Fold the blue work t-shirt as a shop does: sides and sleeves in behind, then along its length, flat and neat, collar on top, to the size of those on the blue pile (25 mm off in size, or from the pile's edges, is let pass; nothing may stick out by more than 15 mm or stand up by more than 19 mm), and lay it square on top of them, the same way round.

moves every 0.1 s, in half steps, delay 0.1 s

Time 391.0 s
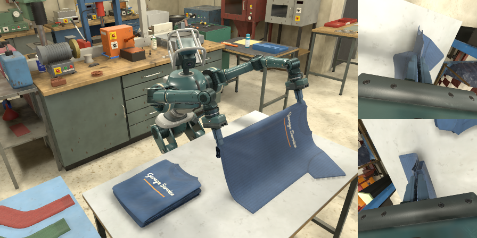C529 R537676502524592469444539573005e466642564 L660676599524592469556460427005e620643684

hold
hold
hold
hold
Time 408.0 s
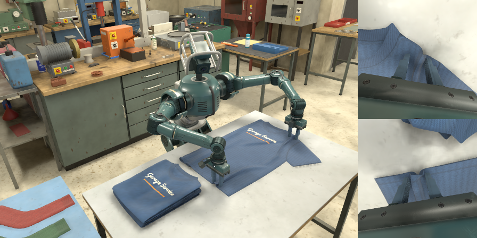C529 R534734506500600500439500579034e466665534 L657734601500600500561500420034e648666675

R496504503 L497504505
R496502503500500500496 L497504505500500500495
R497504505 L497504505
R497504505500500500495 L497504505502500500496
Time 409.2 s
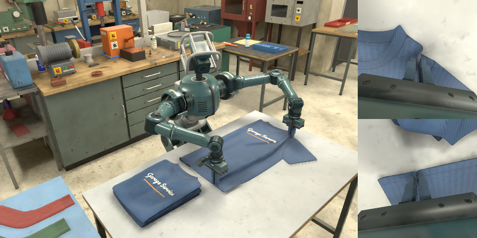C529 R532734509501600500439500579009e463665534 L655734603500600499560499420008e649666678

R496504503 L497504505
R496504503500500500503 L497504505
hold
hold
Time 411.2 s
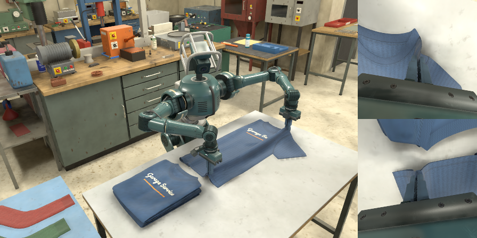C529 R525722517500600499439501579004e453662538 L650722612500600500560500420004e648663688

R471454537 L471454537e491486538
R469454539 L471452539
R469452539 L471452539
R473456534e472492516 L473458534
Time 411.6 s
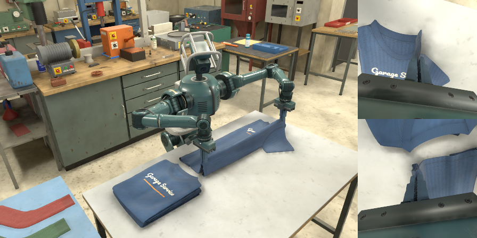C529 R518711525500600500439500579004e446661542 L644711621500600500560500420004e646661696

R483474521e483494511 L483474523
Re493494505
hold
hold
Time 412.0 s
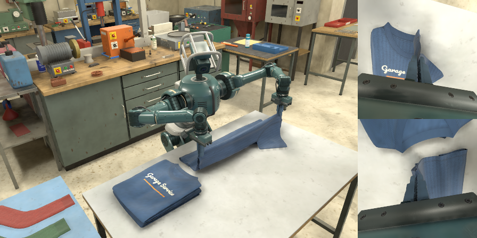C529 R516708528500600500439500579004e444659543 L641708623499600500560501420004e645661698

R500500500
hold
hold
hold
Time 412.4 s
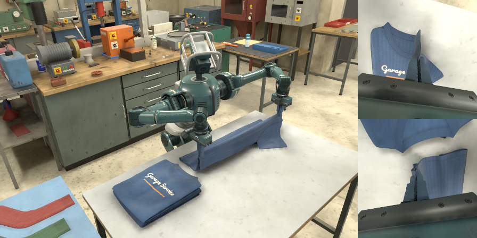C529 R516708528500600500439500579004e444659543 L641708623499600500560501420004e645661698

hold
hold
hold
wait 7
R488480516 L488480516
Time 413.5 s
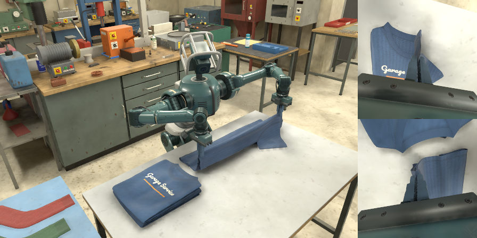C529 R516708528500600500439500579004e444659543 L641708623499600500560501420004e645661698

R474462530 L476460530
R469452537 L471452537500498498500
R469454537 L471454537
R471454537 L473456536
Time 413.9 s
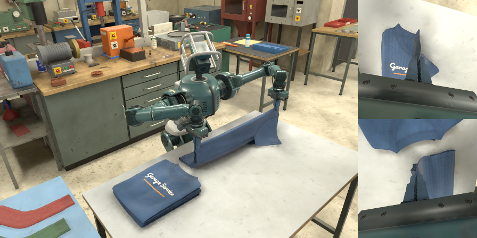C529 R511699535500600500439501579004e438660546 L636699630500600500561500421004e643661703

R471454537 L473456538
R471456537 L473456536
R471456535 L473454536
R474462530 L474460532
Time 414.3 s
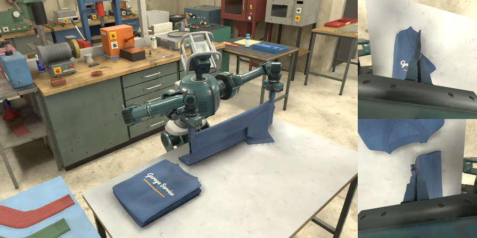C529 R505689543500600500439501579004e435659549 L630689639500600500561500421004e642661708

R479466525 L480466527
R481468525 L483470523
R481470525 L481470523
R481470523 L481470525e490486514
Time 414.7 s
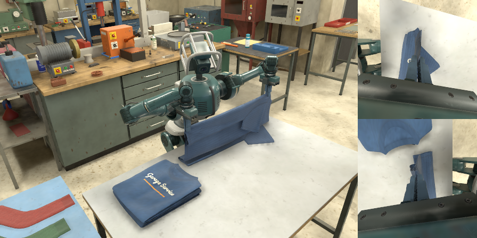C529 R501682549500600500439500579004e433659551 L626682644500600500561500421004e641660710

R481472521e490486514 L483472523e484478518
R488482514 L490482514e490484512
L497494505e497494505
R500500500
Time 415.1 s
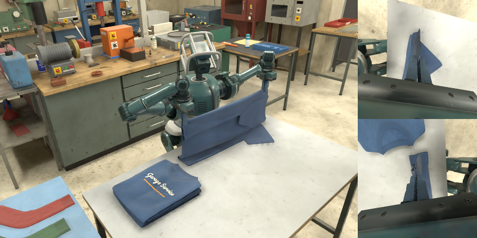C529 R498678552500600500439500579004e432657553 L623678647500600500561500421004e639657712

hold
hold
hold
L500498500
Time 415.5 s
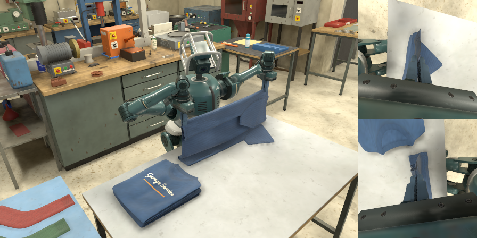C529 R498678552500600500439500579004e432657553 L623678647500600500561500421004e639657712

hold
L502498500
hold
hold
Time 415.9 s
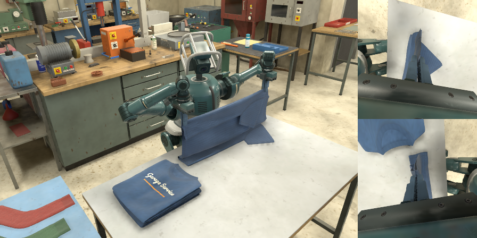C529 R498678552500600500439500579004e432657553 L623677647500600500561500421004e639657712

hold
hold
hold
hold
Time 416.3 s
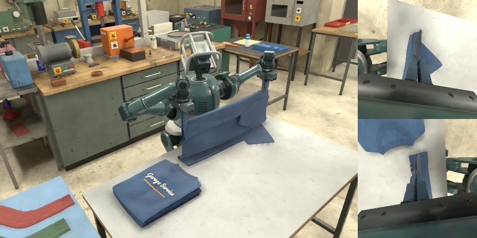C529 R498678552500600500439500579004e432657553 L623678647500600500561500421004e639657712

hold
L500500500
hold
R500500498
R501510496503500504500 L504510497502500502500
R505524491507500507500 L507524493507500505500
R514534482511500508500 L514534484511500508500
R520536473511500508500 L521536475511500508500
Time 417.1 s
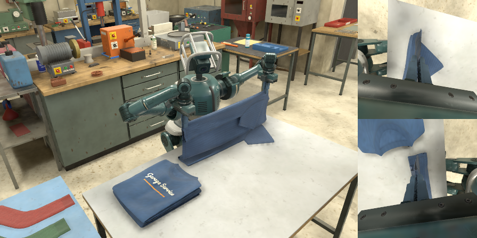C529 R499682550496600505439494579004e433657551 L625682645496600505561507421004e640657710

R524536468511500508500 L524536470511500508500
R524536470511500508500 L524536470511500508500
R524536470509500509500 L524534470509500509500
R524536468509500509500 L524536470509500509500
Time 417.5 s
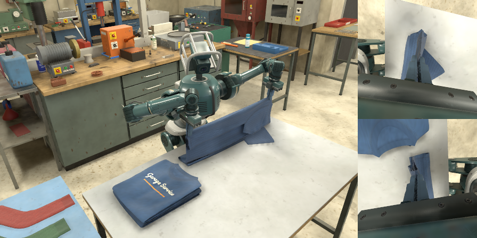C529 R504690543490599514440483578004e439656547 L630690639489598514560517422004e642656704

R524536468511500508500 L524536470511500508500
R524534468511500508500 L524536470511500508500
R524534470511500508500e538492482 L524534470511500508500
R524534472509500509500e540490484 L524536470511500508500
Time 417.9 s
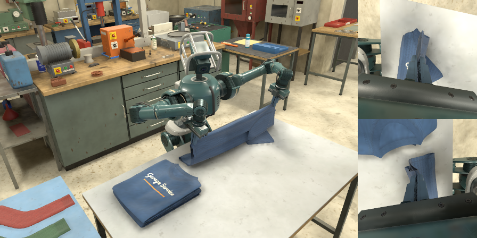C529 R510698536483596522441472576004e447655543 L635698632483596522558528424004e644655695

R524536470509500509500e542494484 L524536470511502508500e505490453
R524536470511500508500 L524534470511502508500
R524536470511500508500 L524534468511500506500
R524536470511500508500 L522536471511500506500
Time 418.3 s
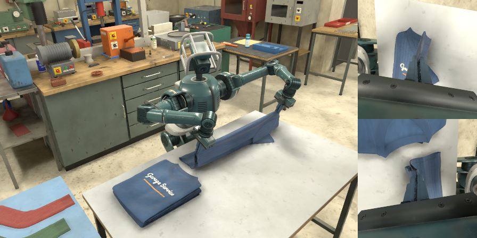C529 R515706530477592530443462573004e457654539 L640706625477592530556538426004e645654684

R524536468511500508500 L524536470511500508500
R522534471509500509500 L524534470511500508500
R515524480507500507500 L515526480507500507500
R507510491
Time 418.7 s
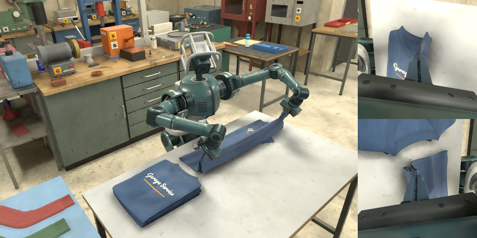C529 R519713524471588537446453570004e468656535 L645713619471588537553547430004e646656673

L500500500
hold
R500500500
hold
hold
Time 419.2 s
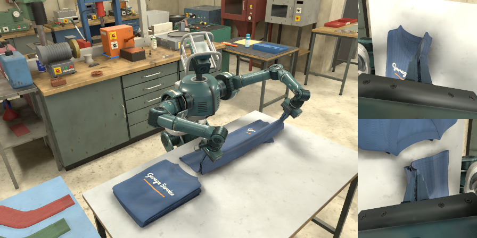C529 R519713524472588537446453570004e468657535 L645713619471588537553547429004e646656673

hold
hold
hold
hold
hold
hold
L500500500502500500500
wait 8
R508514489502500502500 L510512488502500502500
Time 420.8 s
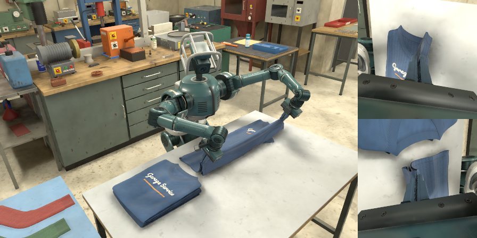C529 R519713524472588537446453570004e468657535 L645713619471588538553547430004e646656672

R519528475505500503500 L521528477505500503500
R524536470505500505500 L524536470505500503500
R522534473503500504500 L522534471505500503500
R520532473503500504500 L520532473505500503500
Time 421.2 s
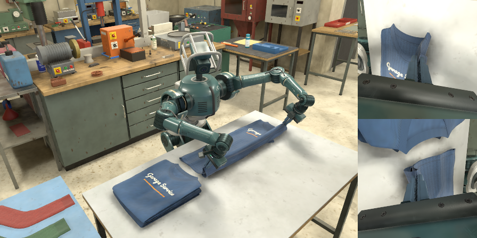C529 R524720518469586540448449569004e477660533 L649720613469586540552551431004e646659663

R522534471505500503500 L522534473505500503500
R524534472505500503500 L522534473505500503500
R523532474505500503500 L521532475504500501500
R515524480 L515522480504500501500
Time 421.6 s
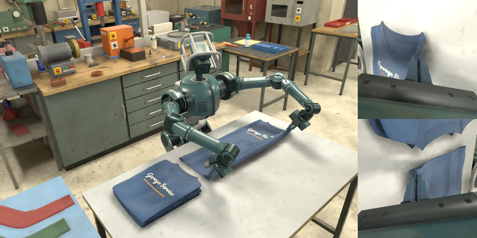C529 R528727512467584543449446567004e488666533 L654727607467584543551554433004e644665652

R510514486502500502500 L510514486
R508508489502500502500 L508510489502500502500
R509510491 L509510491
R508510489502498502500 L509510491502500502500
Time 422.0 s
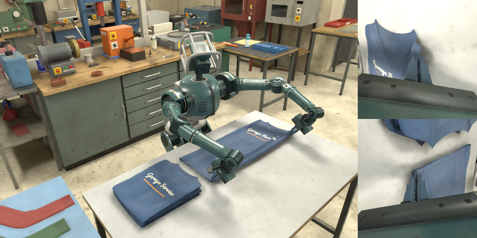C529 R531730509466583545450444566004e494669533 L656730605466583545550556434004e642668646

R507508491503498504500 L509508491502500502500
R505506493 L505506493
hold
hold
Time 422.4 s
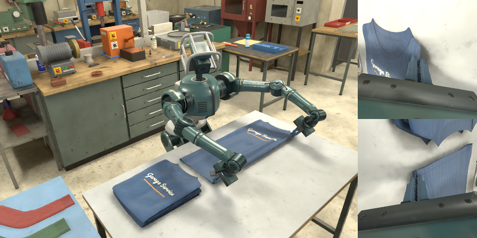C529 R532731507465582545450443565004e498671534 L657731603465582545550557435004e640670643

hold
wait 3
R500498500500500498515 L502498500500500500514
R502496498497500496529 L504496497498500498528
R503492495495500497500 L503492495495500497500
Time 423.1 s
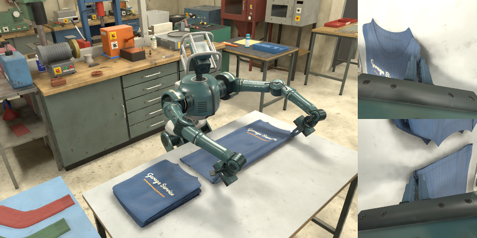C529 R532731507466583544449444565016e497670533 L657730603466583545550556434015e640670643

R505490493495500497518 L505490495495500497519
R504486483493500493500 L515486494491500493500
R500480476486500490506 L525480494486502490507
R498470474482500486500 L530470498484500486500
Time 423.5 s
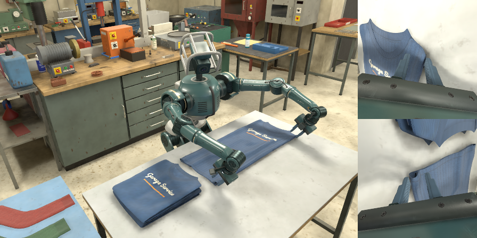C529 R532727504470587539447451569040e495667533 L661727602470587539553549431040e641667646

R498458474480502485510 L528458500480500485510
R494440485477502483500 L517442504477500483500
R492432499477500481500 L505434507477500481500
R495452505486498488500 L499454506484500488500
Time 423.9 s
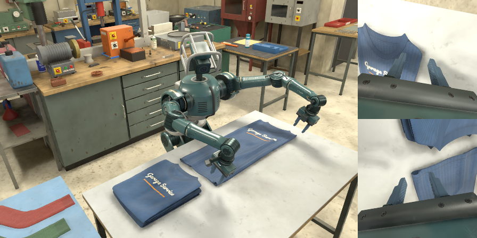C529 R531716501482595524442470576050e482658534 L664716602482595524558530424050e644658658

R498484502495500497500 L498484502
hold
hold
R500486512498500498503e490484503 L492486501498500498503
